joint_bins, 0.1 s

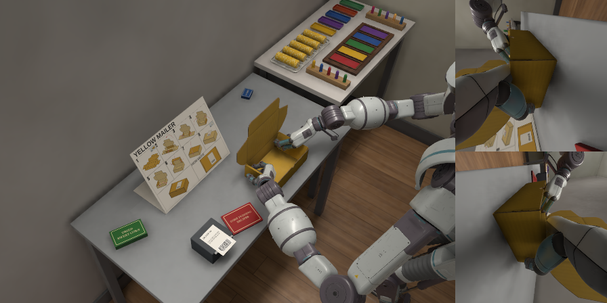R joints 43 41 -43 112 29 -36 -43, 715 -101 47, 77 -7 -63, 16 98 8, 23, tips 22 38 152, 30 83 154, 6 80 153. L joints 45 42 -39 101 75 -33 -95, 747 133 37, 79 -15 -59, 14 99 -6, 4, tips 18 -48 151, 29 -71 153, 6 -73 154. Torso joints 484. Base. Camera 242 1212 1528, 33 -57 -75, -87 -50 0

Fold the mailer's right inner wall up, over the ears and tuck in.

124 125 130 127 120 131 129 11 128 129 127 128 127 128 128 128 128 128 128 128 126 130 129 125 0 128 128 128 128 128 128 128 128 128 128 128 128 128
